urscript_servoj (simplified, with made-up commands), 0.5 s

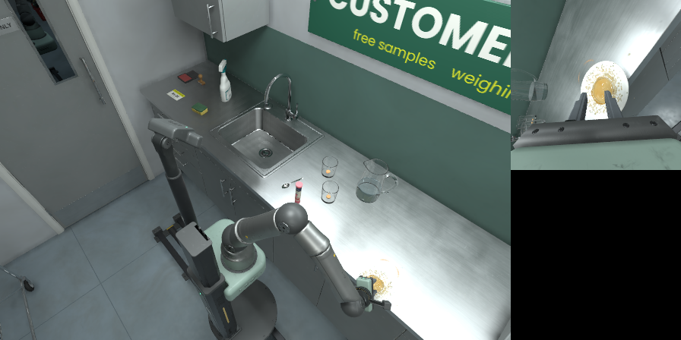R joints 67 32 -13 107 -106 -60 106, 322 -485 70, 78 0 -63, -52 -57 -63, 32. Torso joints 510. Base. Camera -287 -560 1276, 42 52 -75, 75 -66 -4
servoj([1.1682, 0.5569, -0.2290, 1.8696, -1.8485, -1.0385, 1.8469])
rq_move(181)
set_torso([0.510])
set_base([0.000, 0.000, 0.0000])

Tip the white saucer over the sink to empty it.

servoj([1.3547, 0.6753, -0.2152, 1.9387, -1.6825, -1.3008, 2.0147])
